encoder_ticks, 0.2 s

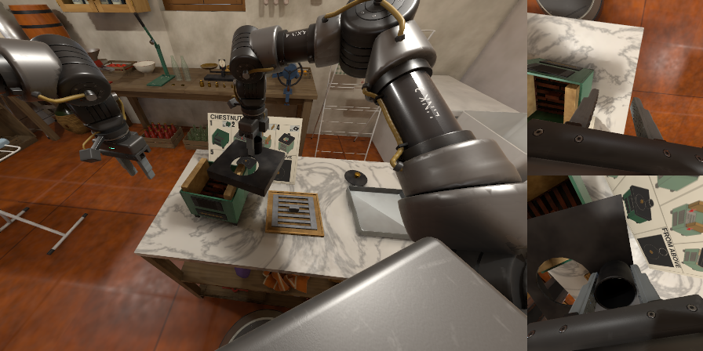R joints 119 17 -121 83 -72 29 -70, 595 -193 265, 1 -1 -100, 69 -72 2, 48. L joints 121 11 -126 79 -67 35 120, 602 162 268, 0 0 -100, 58 81 0, 50. Torso joints 778. Base. Head -23 46. Camera 126 -31 635, 64 -27 -72, -38 -92 0
3402,2237,674,2992,1227,2377,1250,48,3421,2169,614,2948,1288,2447,3417,50,778,0,0,2048,1792,2570

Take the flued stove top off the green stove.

3421,2328,671,3071,1221,2363,1285,38,3388,2088,617,2866,1295,2462,3433,49,778,0,0,2048,1793,2570
